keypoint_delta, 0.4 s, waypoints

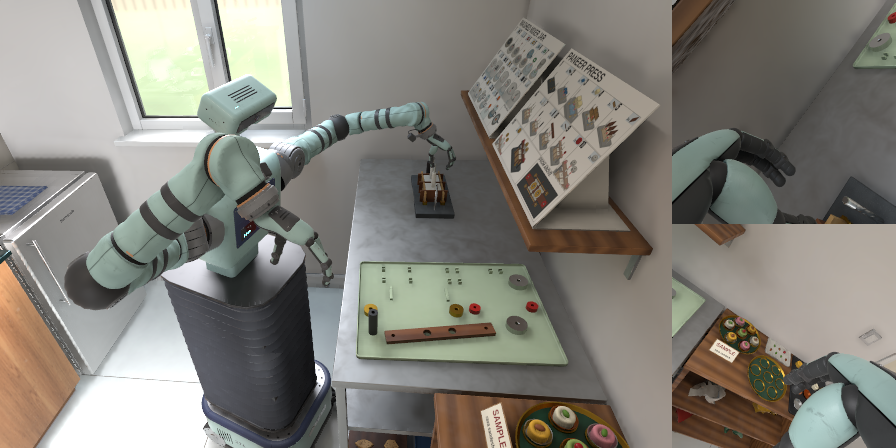R -75 437 512, -1 100 0, 90 0 -44, 81, tips 13 -10 103, 18 89 104, 3 90 105. L 339 680 1322, 2 100 -1, -96 2 29, 38, tips 12 -14 105, 20 -64 105, 5 -65 106. Base. Camera 874, -2 57 82, 100 4 0

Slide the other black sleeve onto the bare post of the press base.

R500500500500500500500500500 L474522357504500505490501494t500499500i500500500m500500500 B500500500
